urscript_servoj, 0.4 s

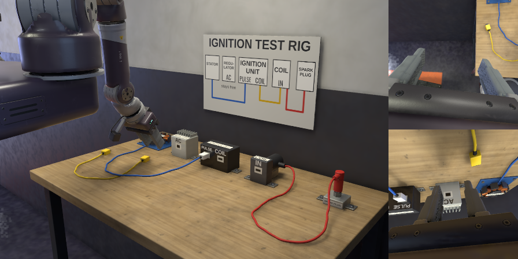R joints -29 51 40 79 39 -29 -9, 508 -21 77, 59 -2 -80, 4 100 0, 39. L joints 61 0 35 141 115 41 -18, 298 349 299, 68 2 -73, -27 -92 -28, 94. Torso joints 888. Base. Camera -368 -706 437, 82 50 -28, 52 -85 -1
servoj([-0.5022, 0.8977, 0.7067, 1.3805, 0.6825, -0.5081, -0.1656]) # right
rq_move(150) # right
servoj([1.0700, -0.0011, 0.6041, 2.4535, 2.0154, 0.7103, -0.3056]) # left
rq_move(0) # left
set_torso([0.888])
set_base([0.000, 0.000, 0.0000])

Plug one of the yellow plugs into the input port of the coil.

servoj([-0.5859, 0.9868, 0.6753, 1.2981, 0.6715, -0.4824, -0.1865]) # right
servoj([1.0691, -0.0026, 0.6049, 2.4549, 2.0165, 0.7111, -0.3066]) # left
set_base([0.000, 0.000, 0.0001])
